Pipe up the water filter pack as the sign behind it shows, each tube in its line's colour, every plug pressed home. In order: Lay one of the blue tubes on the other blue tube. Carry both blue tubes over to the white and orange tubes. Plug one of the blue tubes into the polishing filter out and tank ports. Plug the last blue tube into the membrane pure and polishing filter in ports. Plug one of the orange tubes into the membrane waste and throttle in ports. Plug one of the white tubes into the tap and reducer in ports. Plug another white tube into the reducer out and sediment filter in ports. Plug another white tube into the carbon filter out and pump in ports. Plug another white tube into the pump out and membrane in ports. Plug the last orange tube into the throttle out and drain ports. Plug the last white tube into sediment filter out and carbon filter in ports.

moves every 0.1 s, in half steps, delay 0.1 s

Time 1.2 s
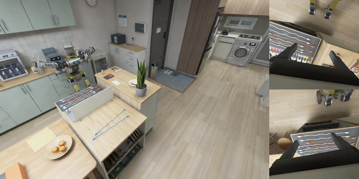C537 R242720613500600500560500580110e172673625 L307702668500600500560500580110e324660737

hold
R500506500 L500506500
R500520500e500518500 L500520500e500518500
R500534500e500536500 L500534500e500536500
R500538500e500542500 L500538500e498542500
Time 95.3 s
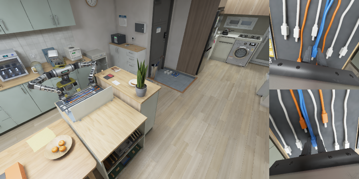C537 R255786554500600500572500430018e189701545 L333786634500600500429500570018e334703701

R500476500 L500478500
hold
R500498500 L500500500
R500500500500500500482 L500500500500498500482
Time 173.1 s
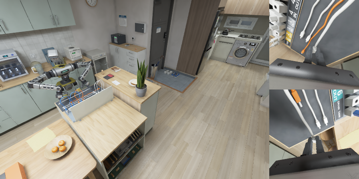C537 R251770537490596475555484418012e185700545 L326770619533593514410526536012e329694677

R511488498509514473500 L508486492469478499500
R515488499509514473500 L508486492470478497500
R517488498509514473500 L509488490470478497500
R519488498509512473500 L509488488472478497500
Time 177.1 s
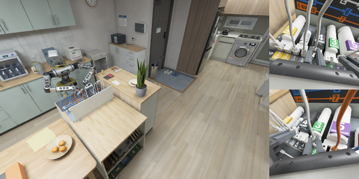C537 R333768567581557485481500402012e221724554 L351767585564557448437500422012e332714680

R500518500 L500516500
R500514500 L500514500
R500516502 L500518500
R500522500500500502500 L500522500
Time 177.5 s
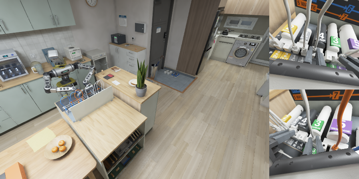C537 R333771567581557485481500402012e221726554 L351771586564558449437500422012e331716680

R500534500503500505500 L500532500501500504500
R500546498504500509500 L500542500504500507500
R502552499503500511500 L502548500506500508500
R502560500503500511500 L502556500508500510500
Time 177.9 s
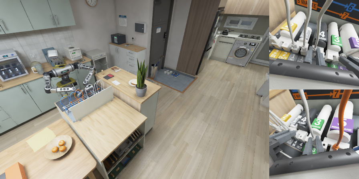C537 R333772567581557485482500402012e222727555 L350773586564557449438500422012e331718679

R500562500 L502552500
R500562498505500514500 L500550500
hold
L502550500510502511500
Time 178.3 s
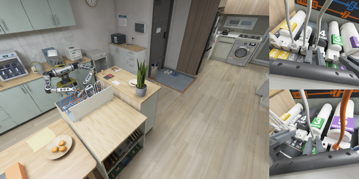C537 R333773567581557485482500402012e222728555 L351774586564557449438500422012e331718679

hold
hold
R502556499 L502554500e497506489
R502558499 L502558500509500513500
hold
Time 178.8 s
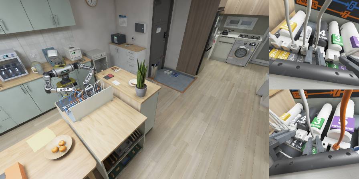C537 R333773567581557485482500402012e222728555 L351774586564557449438500422012e331718679

R502554499 L502556500
R502540499504502509500e507498504 L502540500506500510500
R500522500502502507500 L500522500504502507500
R500506500501502504500 L500506500503502505500
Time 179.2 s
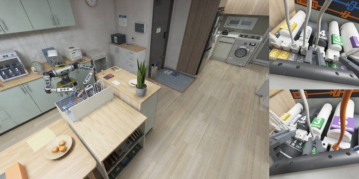C537 R333773567581557485482500402012e222727555 L351774586564557449438500422012e331717679

R500494500501500502500 L500494500501500502500
R500490500500500502500 L502490500
hold
R500490500 L500490502498500500500
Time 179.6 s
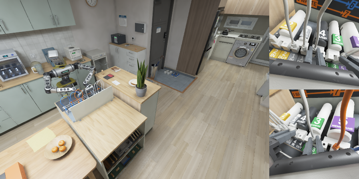C537 R333773567580558485481500402012e222726554 L351774586563559449437500422012e331717680

hold
R500490500
R500490500500500498510 L500490502499500498510
R500490500500500498508 L500490502499500498508
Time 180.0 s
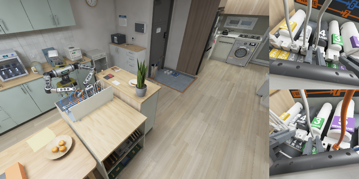C537 R333773567580558485481500402012e222726555 L351773586563558449437500422018e331716680

hold
hold
R496506501 L496504501
R480488505500500502500 L483488512502502500500
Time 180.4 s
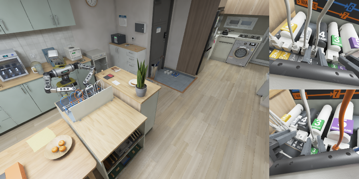C537 R333772567580558485482500402020e221726554 L351772586564558449437500422020e331716680

R465474510497498505500 L470474524506504499500
R461474507495492513500 L470474524516510502500
R467484502492488523500e490474491 L478482515526518502500e501460506
R471490493491488527500e499444496 L485490511530522503500e499458504
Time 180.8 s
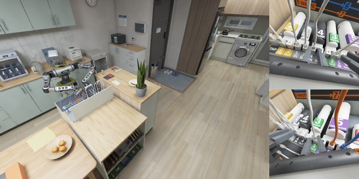C537 R326767568577563486485496401020e217720551 L345767590560562450433506426020e332710683

R470494489491486527500e501434496 L489494510530522503500e498466500
R466494477491486527500 L493496511530522503500e497470497
R461498474491486529504 L496498509530522503500
R457496467491486529500 L498496510530522503500
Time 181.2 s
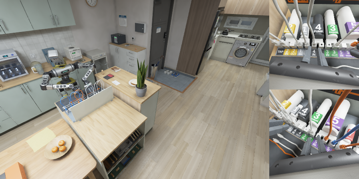C537 R319766565564576489497488401020e216709550 L343766592551574456421520441020e332703683

R455496464491486527500 L499496512530522503500
R452498462491486527500 L501498513531522501500
R450500459491486529500 L503500513531522501500
R449500457491486529500 L504500515530522503500
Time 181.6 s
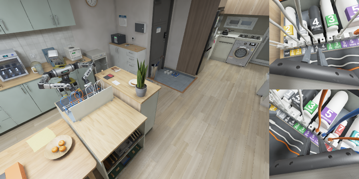C537 R309765557548587490511482402024e213705549 L343765595543584466413530461020e331699681

R447500454490488526500 L504498515530522503500
R446500452490488526500 L504500515528522503500
R446500452491486527500 L504502515528522503500
R446502452491486527500e486482499 L504502517530522503500
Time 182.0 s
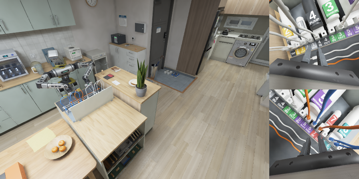C537 R297765547531594487524479405024e209703548 L344765598537590479407534483020e330698679

R443504453491486527500e488482499 L504502517531524501500
R445504456489486528500e494494499 L504504517531522501500
R449506457489486528500e498498500 L502506517530522503500
R450508461491488527500e500496500 L502508519530522503500
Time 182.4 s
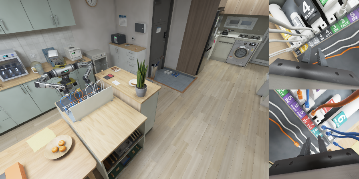C537 R285765538513598483539479410024e207700548 L345766602533594494406534507020e328697675

R451508464491488527500e502496500 L502508519531522501504
R455508466491486527500e506498501 L500510516531522501500
R460512472491486527500e510500502 L499512514530522503500
R464514477490486526500e511496505 L499514514530522503500
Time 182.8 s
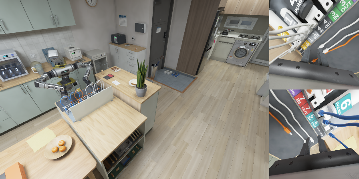C537 R275767530495597477551483416024e208700548 L345768606532594510409528529024e326698669

R467516482490486526500e515498506 L499514514529522501500
R474514488490486526500 L497514514528522503500
R481516493491488527500 L493514511530522503500
R485518501491488529500 L492516508531522501500
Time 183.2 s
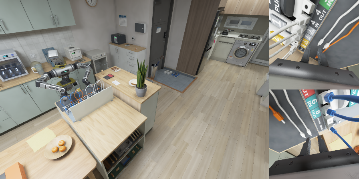C537 R268770527479593469563489423024e212700550 L345771609533591525415517549024e323700663

R489518503491486529500 L492518508531522501500
R492518506490486526500 L492518508528522503500
R492518508490488524500 L492518508526520502500
R495512505494492515500 L495510503518512500500
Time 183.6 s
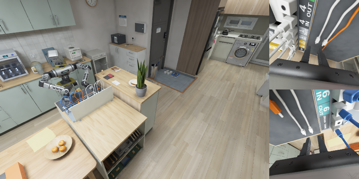C537 R266774528464584460572497430024e220702553 L343775610537584539424503565024e319704656

hold
R500500500 L500500500500500500500
hold
R502504500500500500496 L500504500500500500496
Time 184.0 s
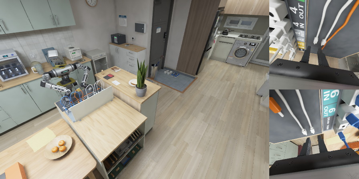C537 R266775528461582458573500432024e221703553 L342775611539582542427500568024e318705655

R500528502 L498526501
R497550503502500500500 L498550501498500500500
R498548501 L500550500
R500532500 L500534500
